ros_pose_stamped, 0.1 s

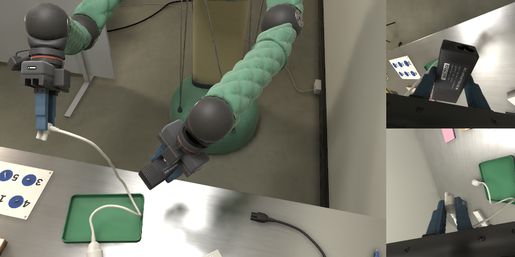R 1076 -348 287, 78 6 -63, -63 7 -77, 17. L 1068 -112 151, -3 -49 -87, 64 66 -39, 48. Camera 1550 -10 855, -65 -5 -76, -8 100 1
right_pose: {position: {x: 1.0757, y: -0.3484, z: 0.2874}, orientation: {x: -0.625, y: 0.651, z: -0.275, w: 0.331}}
right_gripper: {position: 0.0166}
left_pose: {position: {x: 1.0676, y: -0.1125, z: 0.1512}, orientation: {x: 0.335, y: 0.908, z: -0.241, w: 0.075}}
left_gripper: {position: 0.0477}

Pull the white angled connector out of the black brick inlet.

right_pose: {position: {x: 1.0894, y: -0.3496, z: 0.2757}, orientation: {x: -0.574, y: 0.703, z: -0.245, w: 0.341}}
right_gripper: {position: 0.0003}
left_pose: {position: {x: 1.0699, y: -0.1010, z: 0.1319}, orientation: {x: 0.397, y: 0.892, z: -0.200, w: 0.081}}
left_gripper: {position: 0.0378}
